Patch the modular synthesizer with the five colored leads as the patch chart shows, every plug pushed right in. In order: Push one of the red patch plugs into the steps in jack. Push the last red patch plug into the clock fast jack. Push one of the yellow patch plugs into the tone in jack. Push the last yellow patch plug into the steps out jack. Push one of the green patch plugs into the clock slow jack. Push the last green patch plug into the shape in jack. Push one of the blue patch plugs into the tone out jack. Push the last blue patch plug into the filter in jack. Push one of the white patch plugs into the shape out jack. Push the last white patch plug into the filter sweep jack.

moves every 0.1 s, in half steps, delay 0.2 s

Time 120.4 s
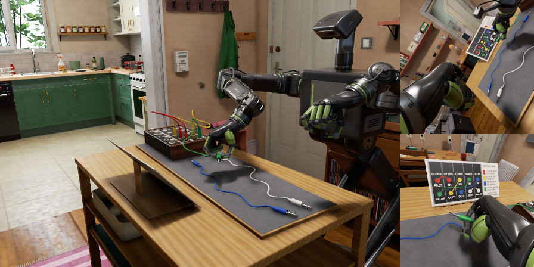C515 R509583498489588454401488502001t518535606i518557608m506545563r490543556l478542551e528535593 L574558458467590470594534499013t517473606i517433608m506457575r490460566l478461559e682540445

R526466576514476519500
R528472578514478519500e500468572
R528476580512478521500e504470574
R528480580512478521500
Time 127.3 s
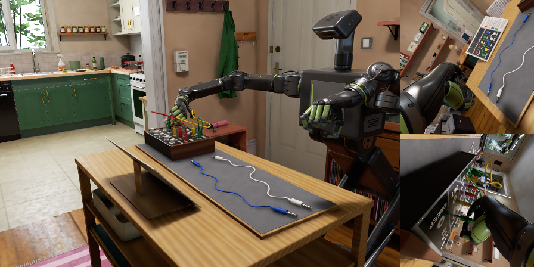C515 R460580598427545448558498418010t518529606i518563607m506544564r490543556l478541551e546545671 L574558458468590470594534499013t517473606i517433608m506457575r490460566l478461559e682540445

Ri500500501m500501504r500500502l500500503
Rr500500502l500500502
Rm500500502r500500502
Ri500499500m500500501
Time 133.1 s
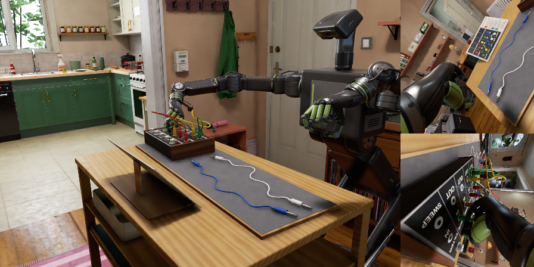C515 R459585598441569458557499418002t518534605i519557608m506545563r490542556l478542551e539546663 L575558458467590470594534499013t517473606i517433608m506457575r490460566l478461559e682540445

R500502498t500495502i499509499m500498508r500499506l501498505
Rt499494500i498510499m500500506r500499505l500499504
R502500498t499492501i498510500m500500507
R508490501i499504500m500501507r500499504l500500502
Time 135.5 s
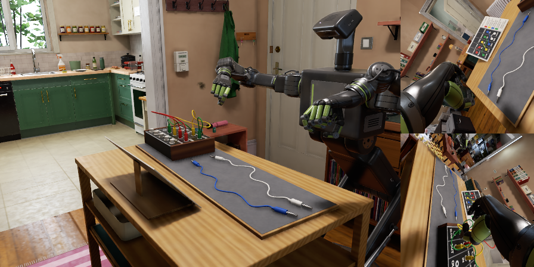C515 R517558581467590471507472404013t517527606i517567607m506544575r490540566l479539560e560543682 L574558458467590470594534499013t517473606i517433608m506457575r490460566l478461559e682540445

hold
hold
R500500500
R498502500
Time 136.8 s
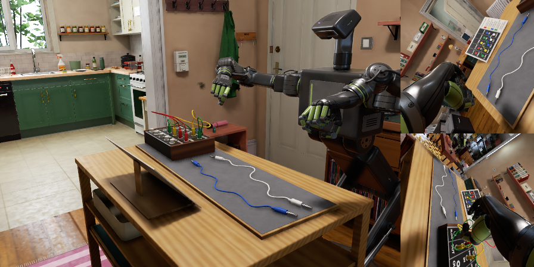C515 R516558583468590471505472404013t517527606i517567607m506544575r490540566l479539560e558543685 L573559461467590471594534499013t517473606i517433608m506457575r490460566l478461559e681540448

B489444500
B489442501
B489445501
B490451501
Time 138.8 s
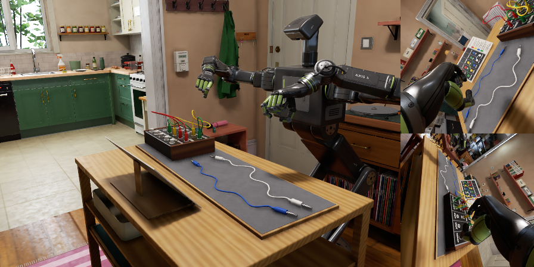C515 R500557628468590471506471404013t517527606i517567607m506544575r490540566l479539560e542543730 L555559508468591473594534502013t517473606i517433608m506457575r490460566l478461559e664540493

R511448513497514482500 L416538535528490498500
R515442517496520476500 L416540535528490498500
R514442523494522474500 L418540535528490498500
R506450528494524474500 L418540533528492498500e412508507
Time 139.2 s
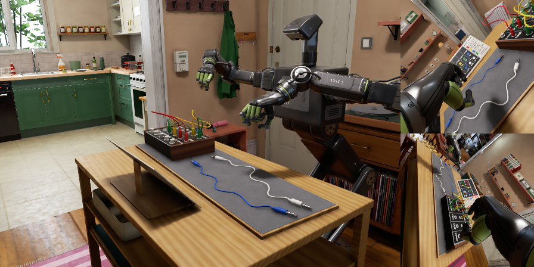C515 R503548631474592471495469405013t517527606i517567607m506544575r490540566l479539560e541542729 L538567515472595490595529514013t517473606i517433608m506457575r490460566l478461559e646539490

R482480527496524474500 L418542533528492498500
R458512525496522472500 L420544534528490498500
R448532522494522472500 L422546532528490498500
R447536518494524474500 L422548530528490498500
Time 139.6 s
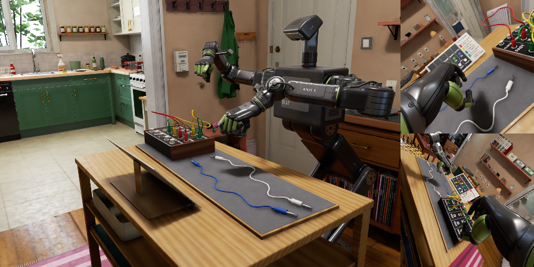C515 R502541637488595471473468409013t517527606i517567607m506544575r490540566l479539560e541542729 L521577524475596508594522526013t517473606i517433608m506457575r490460566l478461559e627542491

R449536516496524474500 L424552530528490498500
R449538514496524474500 L430554530528490498500
R451540512496524474500 L442554525528490500500e452532526
R453538512496522476500 L455550518528490500500
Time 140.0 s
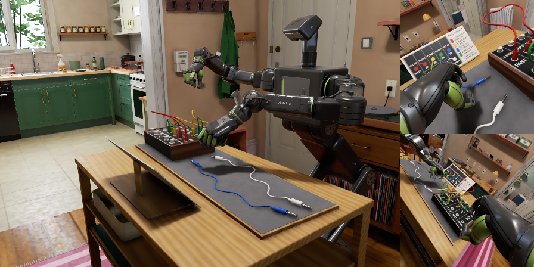C515 R490549641502594467451473417013t517527606i517567607m506544575r490540566l479539560e542543730 L503588531477593527592512537013t517473606i517433608m506457575r490460566l478461559e610548496

R463530511496518480500 L471540508522492498500
R475522508497516484500 L484530505514496499500
R488508503497510492500 L494514502506498502500
R498500500
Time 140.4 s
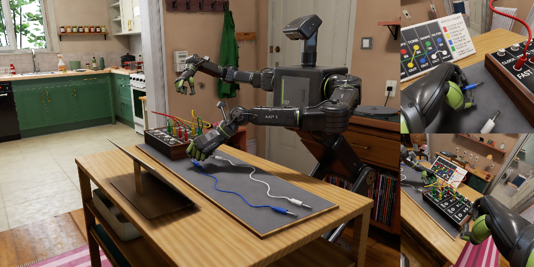C515 R481557643513592463435480427013t517527606i517567607m506544575r490540566l479539560e540543729 L494598536476588542590503544013t517473606i517433608m506457575r490460566l478461559e602555501

hold
hold
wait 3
R506496500 L504498498
R506494500 L506498498
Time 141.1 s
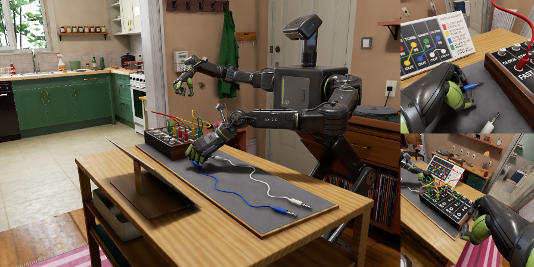C515 R479558643514591462433481429013t517527606i517567607m506544575r490540566l479539560e540543728 L493600536476587543589503545013t517473606i517433608m506457575r490460566l478461559e601557502

hold
hold
hold
L498504498
L494512498502500500500
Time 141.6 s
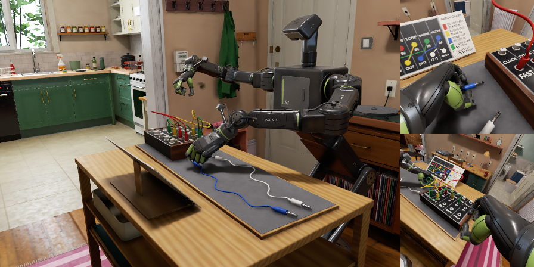C515 R480558643514591462433481429013t517527606i517567607m506544575r490540566l479539560e540543729 L494600536476587543589503545013t517473606i517433608m506457575r490460566l478461559e601557502

L494520498
L496520498500502500500
L500518498
L502516500t500496500i501505500
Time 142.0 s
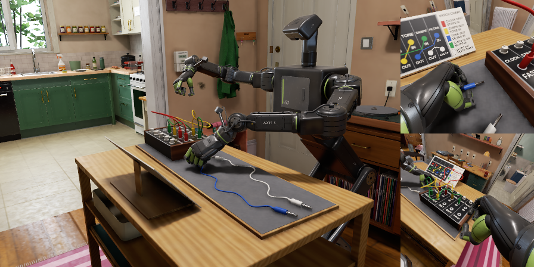C515 R480558643514591462433481429013t517527606i517567607m506544575r490540566l479539560e540543729 L492603536476586544590502544013t517473606i517433608m506457575r490460566l478461559e600558503

L502512500
L502506500t500496500
L502504498i500505500
Lt500498500i500505500
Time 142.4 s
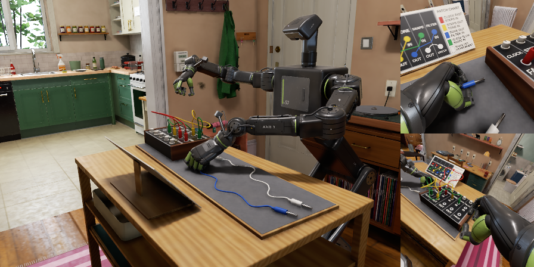C515 R480558643514591462433481429013t517527606i517567607m506544575r490540566l479539560e540543729 L492606536476586544590502544008t518470606i518437608m506457575r490460566l478461559e600560503

R502498498 Lt499498500i500505500
Lt499496500i500499500
Li500499500
Lt500498499i501503499
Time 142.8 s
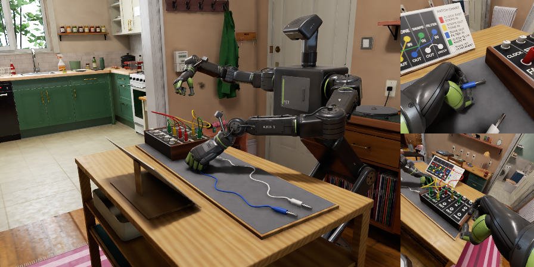C515 R480558643514591462433481429013t517527606i517567607m506544575r490540566l479539560e540543729 L492606536476586544590502544004t518469606i518442608m506457574r490460566l478461559e600560503

Lt500494497i501508497m500500497r500500498l501500498
Lt500490495i502512494r500500497
Lt500489495i502512494m500500497l501500497
Lm500500497r500500497
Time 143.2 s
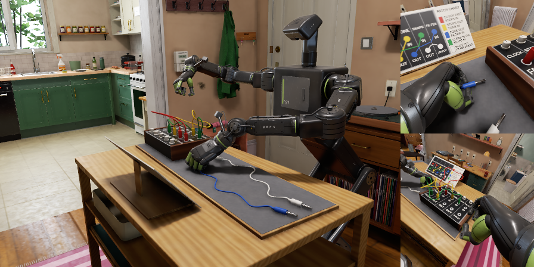C515 R480558643514591462433481429013t517527606i517567607m506544575r490540566l479539560e540543728 L492606536476586544590502544002t518467606i518443607m506457573r490460565l479461559e600561503

Lt500488495m500500497r500500497l501500498
Li502511494m500500497l500500498
Lm500500497r500500497l500500498
L502498500
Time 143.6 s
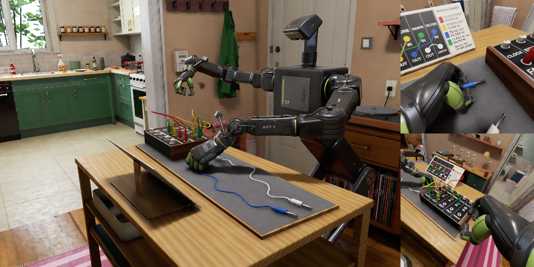C515 R480558643514591462433481429013t517527606i517567607m506544575r490540566l479539560e540543729 L492606536476586544590502544001t518466606i519443607m507457569r490460562l479461556e600561503

L504484500498502500500t501488494m500500497r500500497l500499498
L506464502494504500500
L513436507486506501500t501492496i502509496m500500497r500499498l500499498
L522420518478510502500t500495498i501506498m500499498r499499498l500499498e503450490
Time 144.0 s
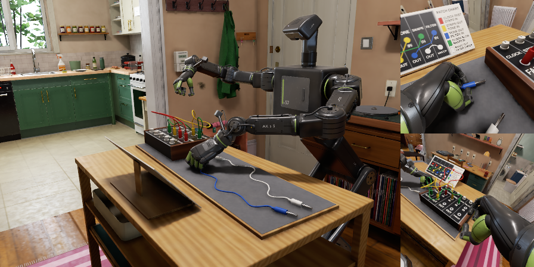C515 R480558643514591462433481429013t517527606i517567607m506544575r490540566l479539560e540543729 L492605536477587543590503543001t518466606i519443608m507457566r491460559l479460553e600560503

L534410529470514502500t501494497i501507497m500499498e509438487
L547412536466518501500t501493497i501508496m500499499r499499499l500499499e509436489
L558418544466518501500t501491496i502509495m500499499r500498499
L566428551466518501500t501490495i502510494
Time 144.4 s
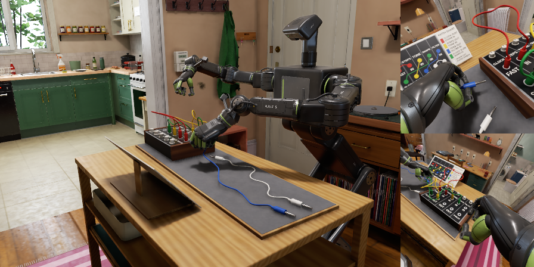C515 R480558643514591462433481429013t517527606i517567607m506544575r490540566l479539560e540543729 L498588540478593529593511534002t518466607i519443608m507456563r490459557l478459551e601550501

L573436556466518501500t501489494i502511493
L573442560466518501500t501488493i501512493
L568448569466518501500
L560450579466518501500e474438526
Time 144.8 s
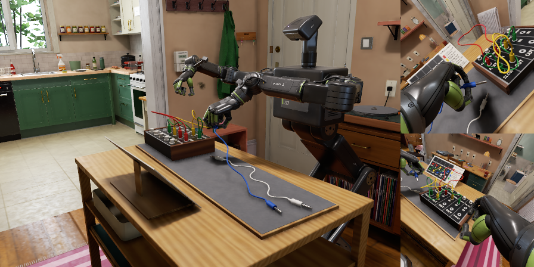C515 R480558643514591462433481429013t517527606i517567607m506544575r490540566l479539560e540543728 L512573550479598506597519517002t517466607i522444608m507455562r490457556l478458551e604539499

L543456591466518501500t503488494e451434546
L524464600466516501500e433438564
L500474604466516501500e420444585
L480482604466518501500t504489494i496509495e420452599
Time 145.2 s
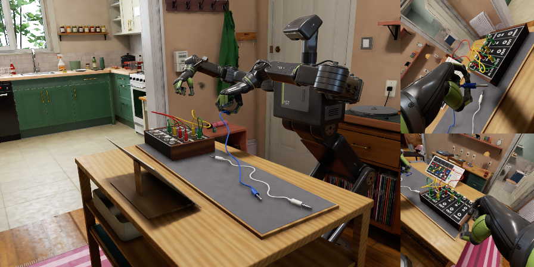C515 R480558643514591462433481429013t517527606i517567607m506544575r490540566l479539560e540543728 L523563569477595481597523497001t516466607i524445608m507455562r490457556l478458551e595523509

L464490601466518501500t505490495e424462606
L453496596466518503500t504494497i496505498e433472612
L447500592466518503500e441482615
L441502585466518503500t501492496i501507497e449496612
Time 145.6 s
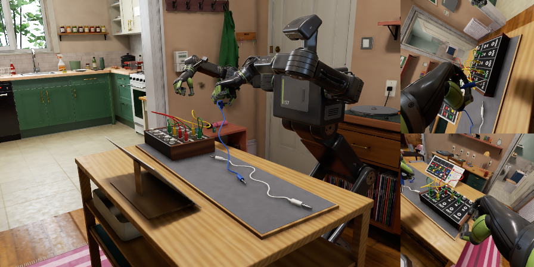C515 R480558643514591462433481429013t517527606i517567607m506544575r490540566l479539560e540543728 L517560588473589463596521481002t518466607i519444608m507455562r490457556l478458551e582516525

L429506562466518503500t501491495i502508495e455526588
L420516534466518503500t501490494i502509494e457560564
L419532496468518505500t500488494i502511494e464582531
L423546466468518505500t500487493i502511493e474588506
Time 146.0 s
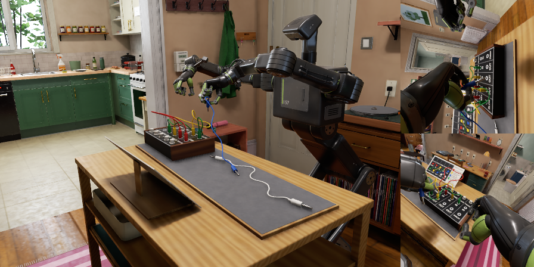C515 R480558644514591462433481429013t517527606i517567607m506544575r490540566l479539560e540543728 L502561604466576445592515464002t520466607i519443608m507455562r490457556l478458551e571516547

L434552457466518503500i502511494e484580497
L449550464466518503500e490572497
L464540473470516502500t501488494e492560501
L476530480478512502500e496544500
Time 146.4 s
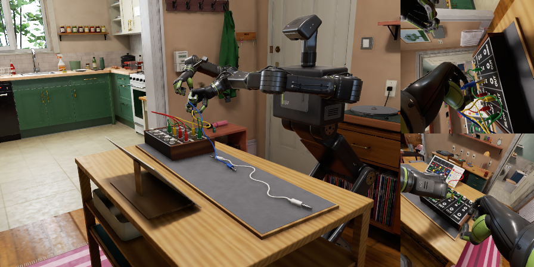C515 R480558643514591462433481429013t517527606i517567607m506544575r490540566l479539560e540543728 L486570598457561433586506450002t519466606i518444608m507455562r490457556l478458551e565532551

R504498500 L489516489488506503500t500492496i501508496e500526498
Lt500495497i501505497e500512500
hold
Li501506497
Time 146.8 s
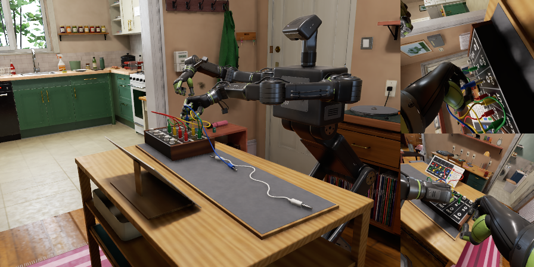C515 R480557643514591462433481429013t517527606i517567607m506544575r490540566l479539560e540543728 L481576595451550429583500444002t519466606i518443608m507455562r490457556l478458551e564542550

hold
hold
L504498500494500504500
L504500500489500507500e497514510
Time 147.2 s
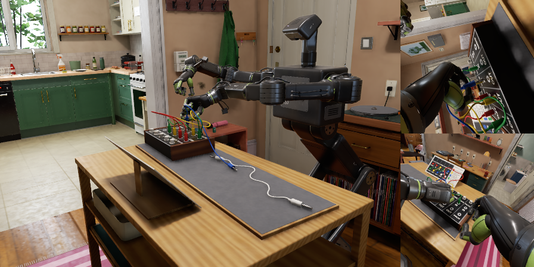C515 R480558643514591462433481429013t517527606i517567607m506544575r490540566l479539560e540543728 L481576595451550429583500444002t519466606i518443608m507455562r490457556l478458551e564542550

L504502502485500507500
L504502500487500507500e497520510
Re500500500 L504504500491500507500
L504508500e500528504
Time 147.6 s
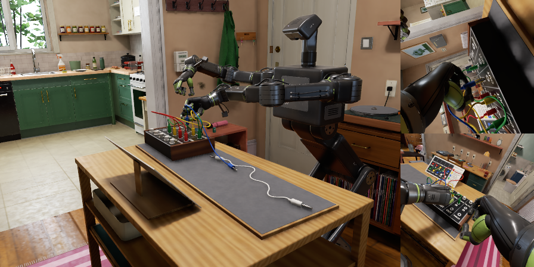C515 R480558643514591462433481429013t517527606i517567607m506544575r490540566l479539560e540543728 L481576595449542425583499444002t519466606i518443608m507455562r490457556l478458551e564544551

L504508500e500530504
L504514498t499495498e500528504
L502510500e502522502
L502510500e500524506
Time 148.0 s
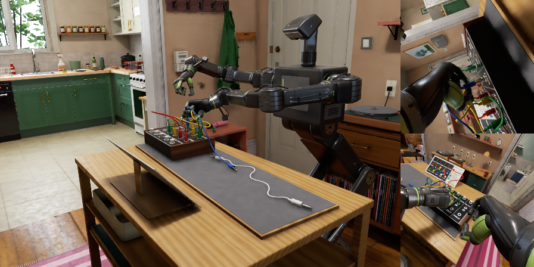C515 R480558643514591462433481429013t517527606i517567607m506544575r490540566l479539560e540543729 L481578595448539424583499444002t519466606i518443608m507455562r490457556l478458551e564549552

hold
hold
L504498500
hold
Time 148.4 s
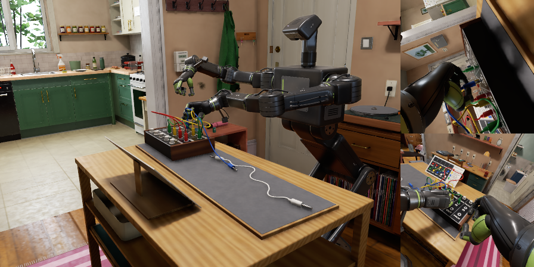C515 R480558643514591462433481429013t517527606i517567607m506544575r490540566l479539560e540543728 L481580595448539424583500444003t518466607i518443608m507455562r490457556l478458551e564553552

hold
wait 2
L502502498
L502506498t499496498i501505497
Lt500499499i500502499
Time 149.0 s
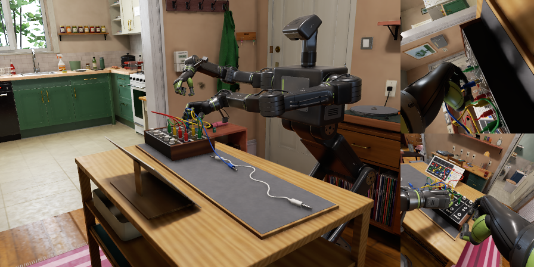C515 R480558643514591462433481429013t517527606i517567607m506544575r490540566l479539560e540543728 L481580595448539424583500444003t518466607i518443608m507455562r490457556l478458551e564553552

Lt501501500i500499500
Lt501504501i500497500
Lt500506502i499495500
Lt500508500i499491499m500501505r500500503l501502502
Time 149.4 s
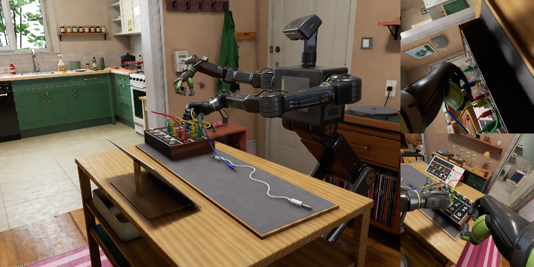C515 R480558643514591462433481429013t517527606i517567607m506544575r490540566l479539560e540543728 L481581595448539424583500444005t518468607i518441608m507455562r490457556l478458551e564554552

L504498500500500500500t499504499i499493499m500502507r500501504l501503503
Lt499501499m500501508r500502507l500501504
Li500499500m500500506r500501504l500501503
Lt500499500i500501501m500500505r500499504
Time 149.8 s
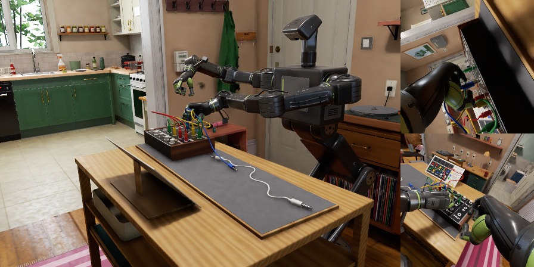C515 R480558643514591462433481429013t517527606i517567607m506544575r490540566l479539560e540543728 L481581595448539424583499444015t518474607i517433607m507457568r490458559l479461553e564554552

Li500501500r500500502l500500502
Lr500500502l500500502
L502496498502500498500
L500494494511500493500r500501501l501500502
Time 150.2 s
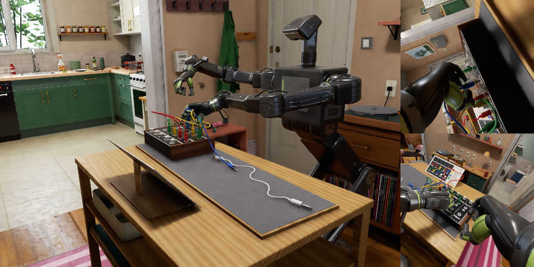C515 R480558643514591462433481429013t517527606i517567607m506544575r490540566l479539560e540543728 L481581595448539424583499444013t517473607i517433608m507457574r490458564l478461556e564554552

L497494490523500486500r500501501
L497494490529500482500r500501501l500500502
L499494492531500482500t500495500i500505501l500500501e503482484
L500496496531502482500r500500501e501474486
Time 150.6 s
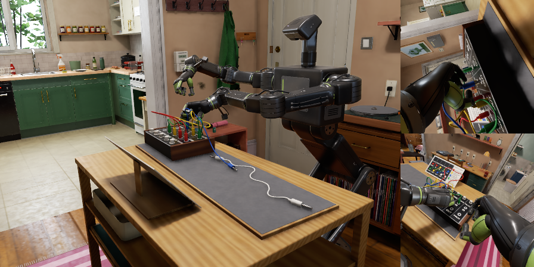C515 R480558643514591462433481429013t517527606i517567607m506544575r490540566l479539560e540543728 L480581594452551429583499444013t517473607i517434607m507457574r490459565l479461558e565554550

L502496496527500482500i501505500e501476490
L502496494517500489500t500498500i501506500
Lt500498500i501506500
Lt500503500i501505500
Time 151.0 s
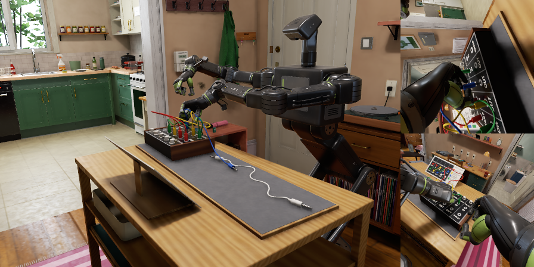C515 R480557644514591462433480429013t517527606i517567607m506544575r490540566l479539560e540543729 L480581595460571442582500443006t518469607i518439608m507457573r490460566l479461559e565549547

Lt500503499i501506499
Lt500496498i500505497r500500499
Lt501490496i501508495m500500497r500500497l500500498
Lt501486494i502510493l501500497
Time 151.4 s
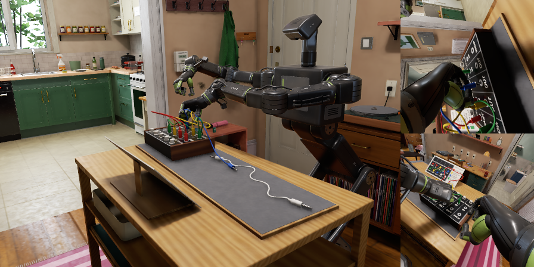C515 R480558643514591462433481429013t517527606i517567607m506544575r490540566l479539560e540543729 L480581595460571442582500443005t518470606i519445608m507457574r490460566l479461559e565549547

Lt501487494r500500497
L502498496t501488494i503512493m500500497r500500497l501499497
Lm500500497r500500497
Lt501488494m500500497r500500497l500500498
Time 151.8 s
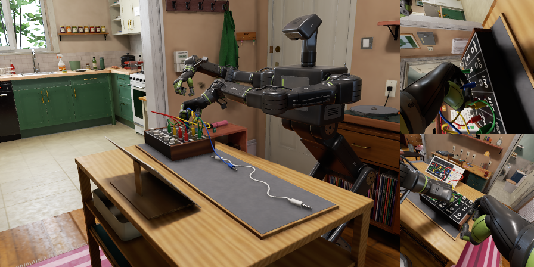C515 R480558643514591462433481429013t517527606i517567607m506544575r490540566l479539560e540543728 L480581594460571442582500443002t518467606i519444608m507456570r490460563l479461557e565549546

Lm500500497r500500497l500500498
hold
Lm500500497r500499497l500499498
L502500496t502483491i504518489l500499498
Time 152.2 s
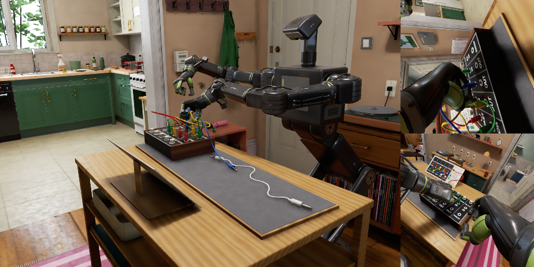C515 R480558643514591462433481429013t517527606i517567607m506544575r490540566l479539560e540543728 L480581594460571442582500443002t518466606i518443609m507456566r490460559l479460553e565549547

L502504496t502482490i504519488m500499498
L502510494i504519487m500499498r499499499l500499499
L502518494
L502524494r499499499
L501530492500498498500r500499499
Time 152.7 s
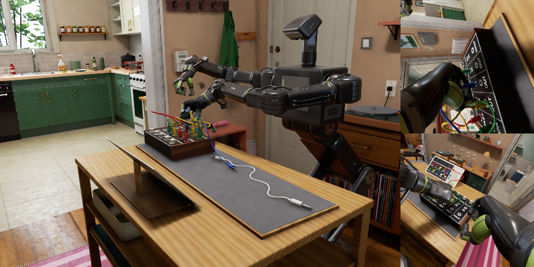C515 R480557643514591462433480429013t517527606i517567607m506544575r490540566l479539560e540543728 L480581594460571442582500443002t518466606i518443609m507455563r490459557l478459551e565550547

L499532492
L499536490e500510502
L497540486
L495540484
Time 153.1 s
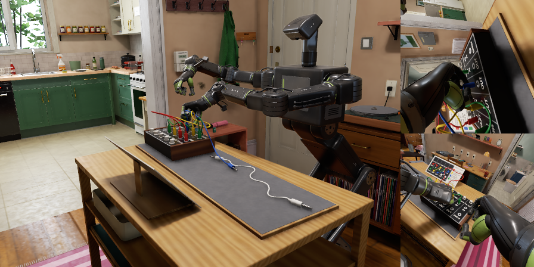C515 R480557644514591462433480429013t517527606i517567607m506544575r490540566l479539560e540543728 L480584595460571443582501443002t517466606i519443609m507455563r490458556l478458551e565552547

L495538484
L495538484
L493538485
hold
